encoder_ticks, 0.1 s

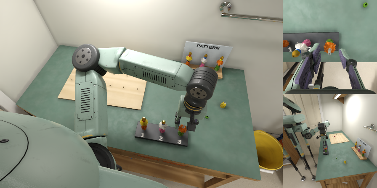R joints -26 107 70 126 65 95 75, 490 -237 131, 0 0 -100, 0 -100 0, 44. Torso joints 576. Base. Camera 178 -151 738, 56 15 -82, 22 -97 -2
1757,3264,2850,3483,2788,3128,2904,44,576,0,0,2048

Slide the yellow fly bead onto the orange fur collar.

1717,3271,2800,3471,2752,3165,2933,26,576,0,0,2048
